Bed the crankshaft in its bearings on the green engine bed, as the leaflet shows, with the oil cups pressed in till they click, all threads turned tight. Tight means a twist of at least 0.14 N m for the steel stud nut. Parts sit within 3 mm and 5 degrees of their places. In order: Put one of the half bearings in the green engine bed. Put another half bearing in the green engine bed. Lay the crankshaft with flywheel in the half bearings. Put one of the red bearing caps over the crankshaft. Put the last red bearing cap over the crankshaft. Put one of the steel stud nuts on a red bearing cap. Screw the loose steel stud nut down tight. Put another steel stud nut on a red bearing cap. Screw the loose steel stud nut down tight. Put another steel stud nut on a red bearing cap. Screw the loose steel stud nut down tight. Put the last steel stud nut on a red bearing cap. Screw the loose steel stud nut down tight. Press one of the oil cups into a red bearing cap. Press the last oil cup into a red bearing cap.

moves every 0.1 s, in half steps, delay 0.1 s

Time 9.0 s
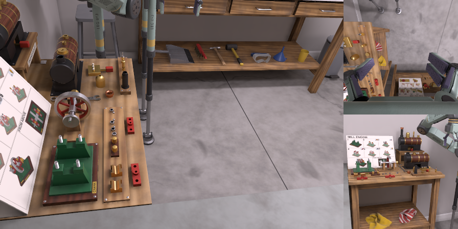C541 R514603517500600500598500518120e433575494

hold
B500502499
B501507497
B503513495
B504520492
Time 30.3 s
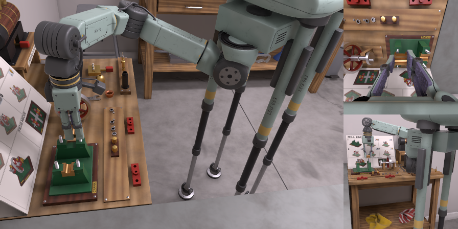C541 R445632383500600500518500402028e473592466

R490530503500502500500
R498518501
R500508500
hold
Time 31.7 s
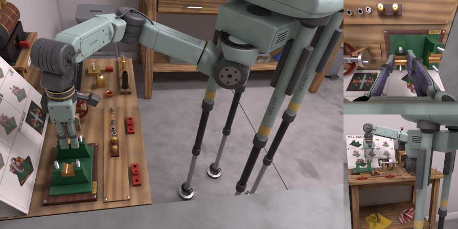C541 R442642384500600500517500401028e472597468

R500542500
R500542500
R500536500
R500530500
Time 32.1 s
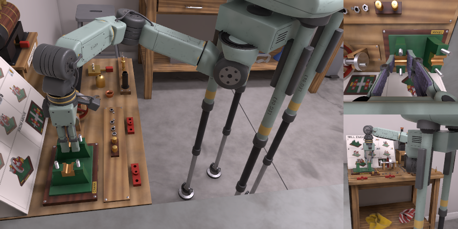C541 R442645384500600499517500401028e471599468

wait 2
R500520500
R500512500
R500506500
R500502500502498499510
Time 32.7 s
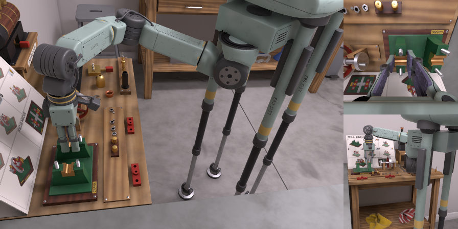C541 R442645384499600499517500401028e471599469

R500500500
hold
hold
hold
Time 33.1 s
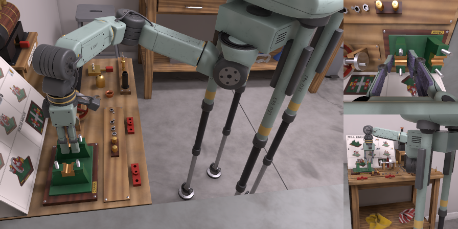C541 R442645384500600500518500402038e471599468

hold
R500488500
R500474500
R500454504
R500440512500500500497
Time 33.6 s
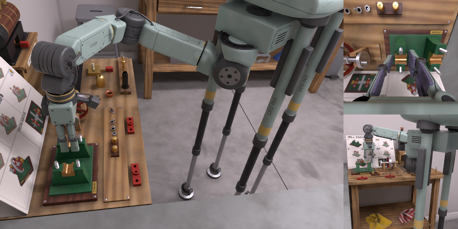C541 R442642384500600500518500402038e472597468

R492442533
R486454555
R480466580
R477474595
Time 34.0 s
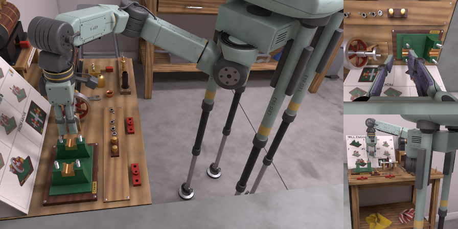C541 R441631391500600500518500402035e474592472

R477478602
R478480599
R480484587e534476557
R482490571e534468545
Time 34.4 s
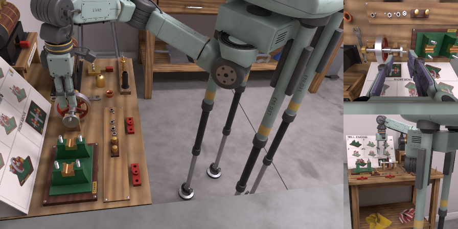C541 R436626412500600500518500402035e479592487

R486502555
R491514536
R495520519
R499516505
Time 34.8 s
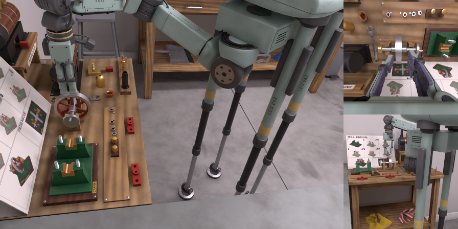C541 R433626424500600500518500402035e484589495

R500510500
hold
hold
hold
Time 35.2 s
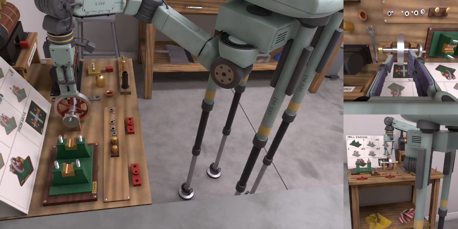C541 R433628425500600500518500402035e484590495

hold
R500510500
R498522501
R498532501
R500534500
R500530500
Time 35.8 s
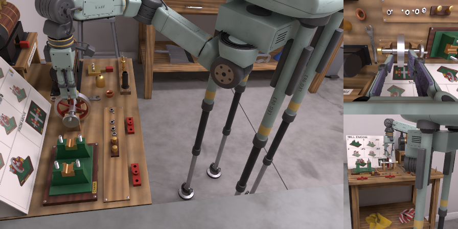C541 R432633425500600500518500402035e484593496

R500520500
R500510500
hold
hold
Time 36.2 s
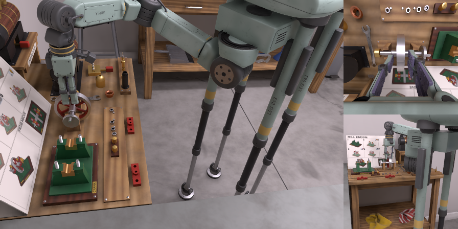C541 R432637425500600500518500402035e483594497

R500500500500500500465
hold
hold
hold
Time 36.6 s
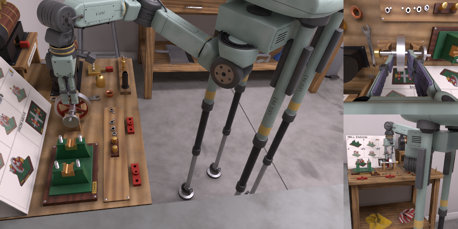C541 R432637425500600500518500402029e483594497

hold
hold
hold
hold
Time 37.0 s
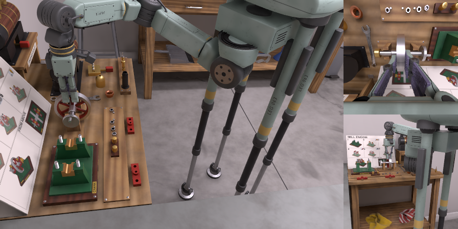C541 R432637425500600500518500402017e483594497

hold
hold
R500492500
R500482500
R500460500
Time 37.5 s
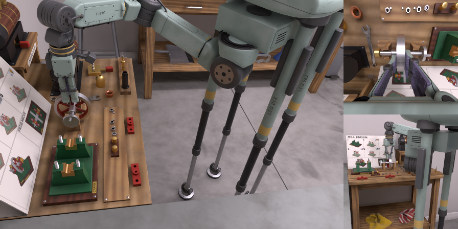C541 R432637425500600500518500402017e483594497

R503440501
R502416499
R502408499
R501410495
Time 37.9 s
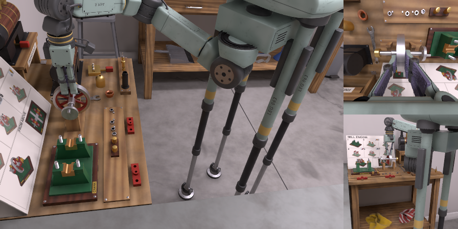C541 R432627425500600500518500402017e484589495

R503424489
R506440471
R511456456
R515474435
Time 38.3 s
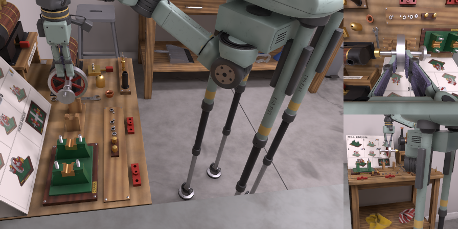C541 R433611422500600500518500402017e484581489

R518486422
R521494411
R522494408
R522492408
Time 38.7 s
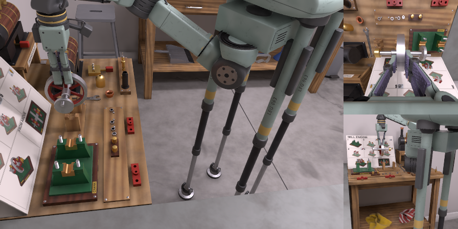C541 R436608406500600501518501402017e481579478

R522492408e491490431
R520494413e495488433
R518494422
R517500434
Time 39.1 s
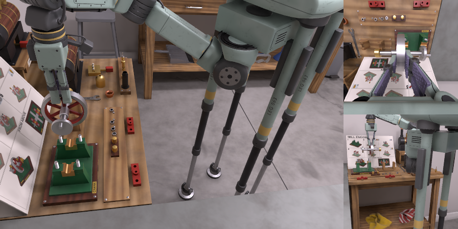C541 R441608385500600501518501402017e478577459

R514510445
R508524463
R506536475
R504544491
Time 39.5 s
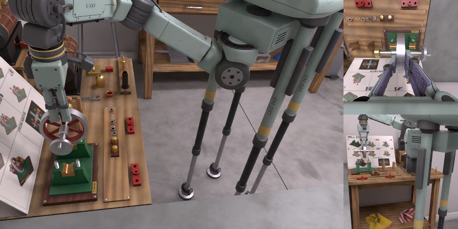C541 R444612374500600500518500402017e477578454

R502546499
R499538503
R501530502
R501518502
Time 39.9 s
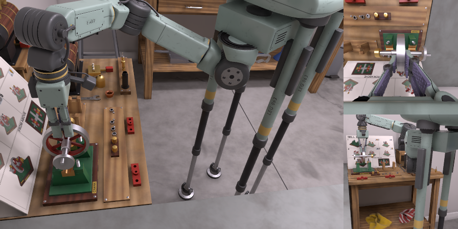C541 R444623373500600500518500402017e475584455

R501508502
hold
hold
hold
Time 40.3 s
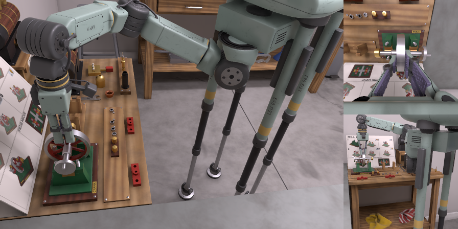C541 R444626373500600500518500402017e474585456

hold
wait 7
R503498501
R503504501
R501512502
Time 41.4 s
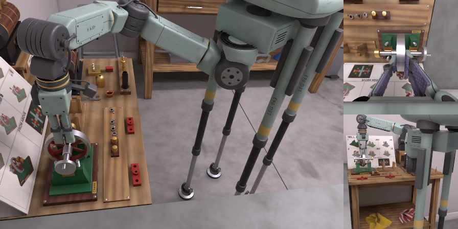C541 R444627373500600500518500402017e474585456

R501514502
R503514501
R502510499
R501508497
